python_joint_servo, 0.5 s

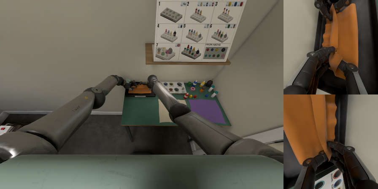R joints 42 -8 -20 34 3 -48 18, 771 -77 33, 50 1 -87, 87 2 50, 0, tips 0 -8 146, 23 -1 145, 0 7 149, -23 -3 145. L joints 62 1 -118 11 -13 36 125, 761 76 34, 36 -54 -76, -90 1 -44, 0, tips 0 6 145, 23 2 145, 0 -9 149, -23 2 145. Torso joints 869. Base. Head 0 54. Camera 130 1 785, 58 0 -82, 0 -100 0
right.servo_j([0.741, -0.133, -0.357, 0.595, 0.051, -0.837, 0.316])
right.gripper.move(0.000)
right.move_thumb(0.000, -0.008, 0.146)
right.move_index(0.023, -0.001, 0.145)
right.move_middle(0.000, 0.007, 0.149)
right.move_ring(-0.023, -0.003, 0.145)
left.servo_j([1.088, 0.025, -2.058, 0.193, -0.231, 0.624, 2.178])
left.gripper.move(0.000)
left.move_thumb(0.000, 0.006, 0.145)
left.move_index(0.023, 0.002, 0.145)
left.move_middle(0.000, -0.009, 0.149)
left.move_ring(-0.023, 0.002, 0.145)
torso.move(0.869)
base.move(0.000, 0.000, 0.000)
head.move(0.001, 0.948)

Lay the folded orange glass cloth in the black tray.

right.gripper.move(0.019)
right.move_thumb(0.000, -0.019, 0.146)
right.move_index(0.023, 0.017, 0.147)
right.move_middle(0.000, 0.018, 0.147)
right.move_ring(-0.023, 0.017, 0.146)
left.servo_j([1.088, 0.025, -2.059, 0.192, -0.230, 0.624, 2.179])
left.gripper.move(0.019)
left.move_thumb(0.000, 0.019, 0.145)
left.move_index(0.023, -0.017, 0.147)
left.move_middle(0.000, -0.017, 0.147)
left.move_ring(-0.023, -0.017, 0.147)
